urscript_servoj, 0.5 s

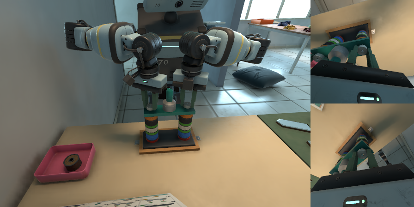R joints 136 28 -100 91 104 -88 93, 539 -122 198, 0 0 -100, -51 -86 0, 28. L joints 123 12 -80 82 90 -100 -134, 537 18 198, 2 0 -100, 41 91 1, 27. Torso joints 361. Base. Camera 996 -117 511, -83 3 -56, 5 100 -2
servoj([2.3805, 0.4825, -1.7387, 1.5950, 1.8168, -1.5305, 1.6221]) # right
rq_move(190) # right
servoj([2.1415, 0.2109, -1.4021, 1.4340, 1.5716, -1.7465, -2.3357]) # left
rq_move(193) # left
set_torso([0.361])
set_base([0.000, 0.000, 0.0000])

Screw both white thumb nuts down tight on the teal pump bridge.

servoj([2.3206, 0.4859, -1.6583, 1.5955, 1.7635, -1.5885, 0.5292]) # right
rq_move(165) # right
servoj([2.1510, 0.2093, -1.4216, 1.4331, 1.5799, -1.7364, -1.2286]) # left
rq_move(165) # left
set_torso([0.362])
